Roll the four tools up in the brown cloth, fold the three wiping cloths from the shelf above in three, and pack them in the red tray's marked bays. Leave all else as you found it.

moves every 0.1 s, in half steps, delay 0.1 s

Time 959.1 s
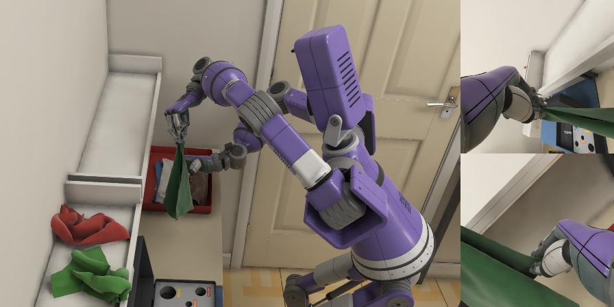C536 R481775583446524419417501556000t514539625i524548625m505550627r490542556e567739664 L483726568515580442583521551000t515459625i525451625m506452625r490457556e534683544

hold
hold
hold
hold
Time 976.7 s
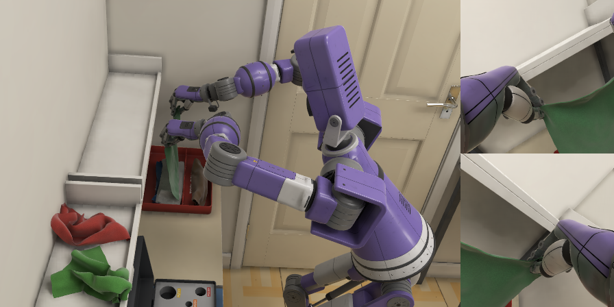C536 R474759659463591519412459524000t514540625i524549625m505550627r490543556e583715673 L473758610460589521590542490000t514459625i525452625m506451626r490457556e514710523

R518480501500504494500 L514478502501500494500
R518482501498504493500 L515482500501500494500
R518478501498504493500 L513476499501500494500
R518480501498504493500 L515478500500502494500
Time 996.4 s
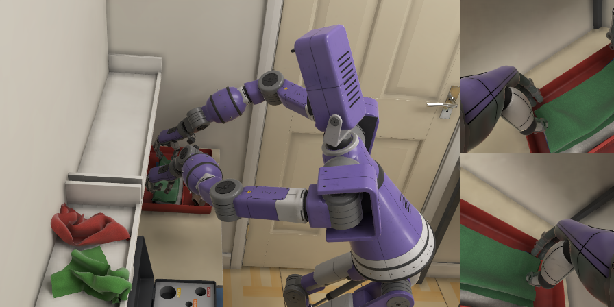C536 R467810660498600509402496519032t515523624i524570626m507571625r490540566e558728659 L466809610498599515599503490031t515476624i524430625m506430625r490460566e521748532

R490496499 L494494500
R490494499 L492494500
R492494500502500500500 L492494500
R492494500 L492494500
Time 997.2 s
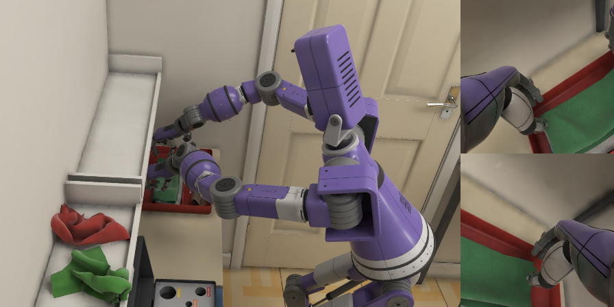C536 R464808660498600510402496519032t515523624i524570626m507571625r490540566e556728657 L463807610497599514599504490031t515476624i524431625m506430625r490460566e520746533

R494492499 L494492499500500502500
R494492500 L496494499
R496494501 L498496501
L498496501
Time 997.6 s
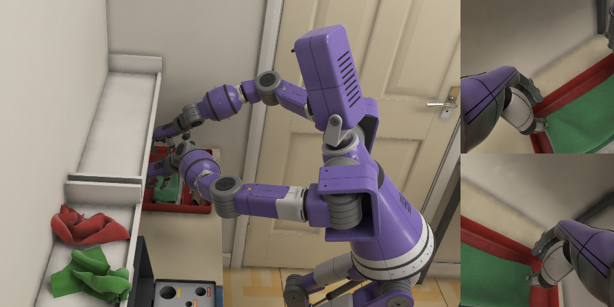C536 R462806660497600509402495519032t515523624i524570626m507571625r490540566e555727657 L462805610497599514599505490031t515476624i524431625m506430625r490460566e520746533

R498498500 L498496500502500500500
hold
hold
hold
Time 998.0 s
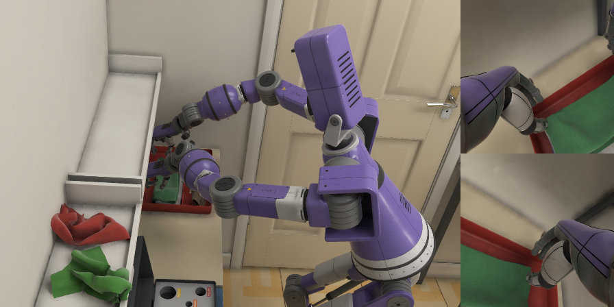C536 R462806660497600509402495519032t515523624i524570626m507571625r490540566e555727657 L462805610496599515599505490031t515476624i524431625m506430625r490460566e520745533

R506494501500498502500t500497500i500503500m500502500 L508494500t500503500i500497500m500497501
R515486500t500491500i500508500m500508500 L517484498t500508500i500492500m500492501
R523476500t500486500i500513500m500513500 L527472492t500513500i500486500m500487500
R529470499502498500500t500483500i500516500m500517500 L535464490498500500500t500517500i500483500m500484500
R533464500500496500500t500482500i500518500m500517500 L544458489t500518500i500482500m500482500e483478469
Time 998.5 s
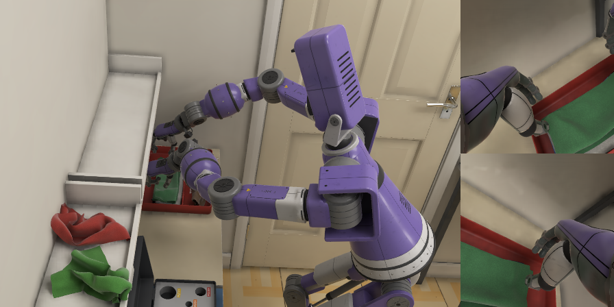C536 R464803660496599509402494518047t515516624i524578626m507578625r490540566e558725659 L465802610496599515599505490045t515483624i524423626m506423626r490460566e519745530

R537460501500496500500t500483501i500518500m500518500 L549454486498500500500t500519500i500483500m500482500
R539460500500496500500t500484499i500516499m500517500e539468526 L547454477498498501500t500517499i500487500m500482500
R540460496500496500500t500489498i500510498e539470524 L545456470t500512498i500492499
R539460493500494500500 L544458464498498501500i500494498
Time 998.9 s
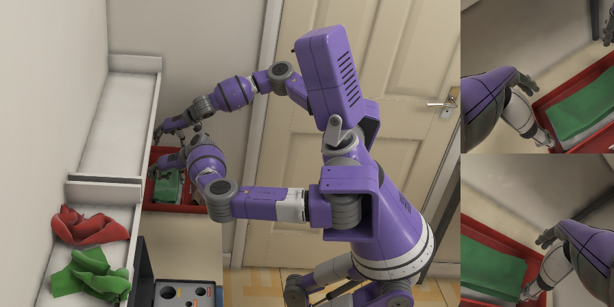C536 R471796660495599510401493516092t515494625i524601626m507600626r490540566e566720665 L474793606495599514599506490091t515506625i524400626m507400626r490460566e515741523

R539462493500494500500 L545462462
R539462491 L543462461498498501500
R539462491500496502500 L541464459
R540462490500494502500 L542464457496498501500
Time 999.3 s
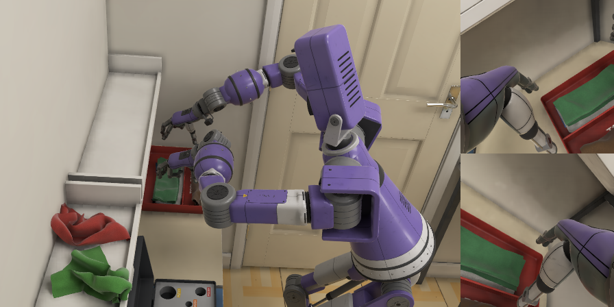C536 R480788659494599510401493513096t515488623i524602626m507606626r490540566e575716670 L483785599493599513599508491096t515512623i524399626m507394626r490460566e513738514

R538464489500494502500 L542464457496496501500e493478469
R538464489500494500500 L540466457496496501500e495476472
R540466488500494500500 L539470454496496499500
R539466483500494500500 L538474450494496499500
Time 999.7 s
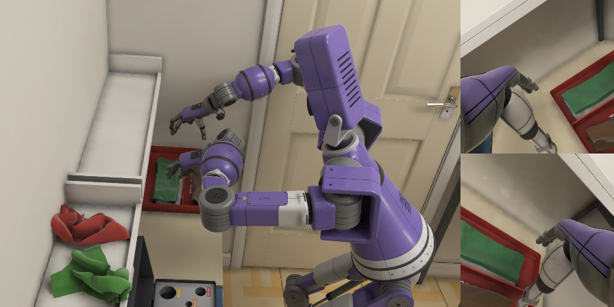C536 R487780657492599510401491509096t515488623i524602626m507606626r490540566e584715674 L491778590492599511599509493096t515512623i524399626m507394626r490460566e512734507

R540468481500494500500 L538478448492494500500
R540468479500494500500 L536480447492494500500
R540472479500492500500 L534484449492494500500e498472475
R539474477498492500500 L534484447492494498500e498452475
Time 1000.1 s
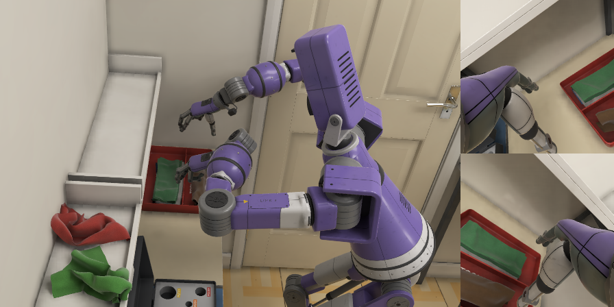C536 R496773653491599510401490504096t515488623i524602626m507606626r490540566e593714676 L499773579491599507599509496096t515512623i524399626m507394626r490460566e512732501

R539476475498494500500 L534484447492494498500e499436473
R535478478500496500500 L530486454494494499500e501440480
R529482483500496498500 L524488463494494499500e503448488
R522486487500496498500 L518490471494496499500e502462490
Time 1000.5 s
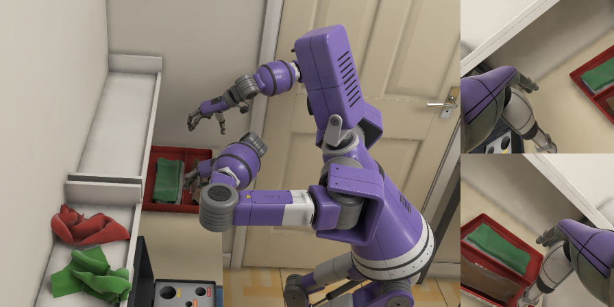C536 R504768648490599509401490500096t515488623i524602626m507606626r490540566e600715677 L505770568491600502600509500096t515512623i524399626m507394626r490460566e512721496

R515490489 L513492481496498499500e502474492
L507498489e502486499
R502498499 L503498497
R500500500
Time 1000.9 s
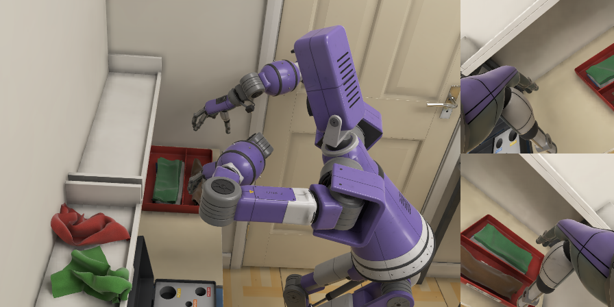C536 R507766646490599509400491498096t515488623i524602626m507606626r490540566e603716677 L508768564491600500600509502096t515512623i524399626m507394626r490460566e512716494

L500502500
hold
hold
hold
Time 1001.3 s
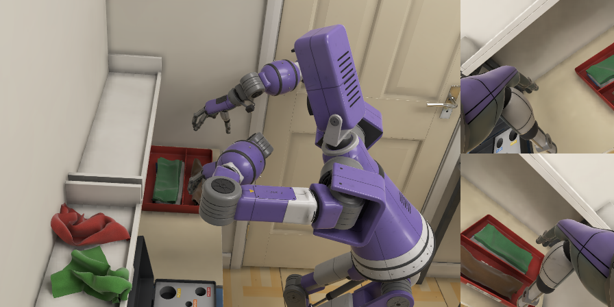C536 R507766646491599509400491498096t515488623i524602625m507606626r490540566e603716677 L508768564491600500600509502096t515512623i524399626m507394626r490460566e512715494

hold
hold
hold
hold
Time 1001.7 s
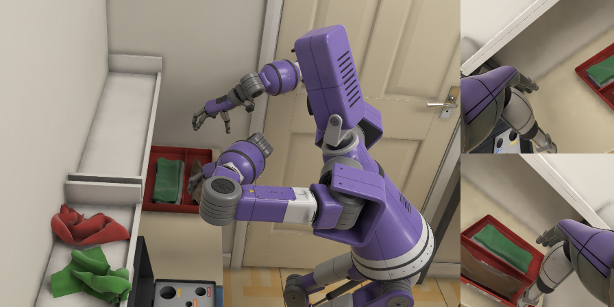C536 R507766646491599509400491498096t515488623i524602625m507606626r490540566e603716677 L508768564491600500600509502096t515512623i524399626m507394626r490460566e512715494

hold
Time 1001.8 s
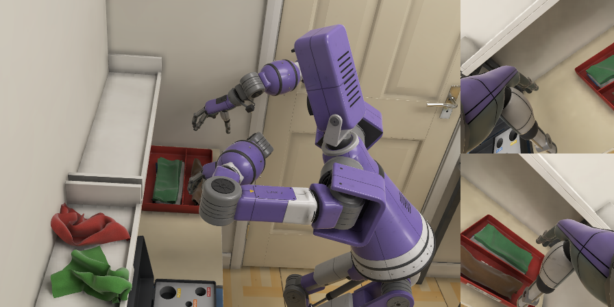C536 R507766646491599509400491498096t515488623i524602625m507606626r490540566e603716677 L508768564491600500600509502096t515512623i524399626m507394626r490460566e512715494

hold
hold
hold
hold
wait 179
done
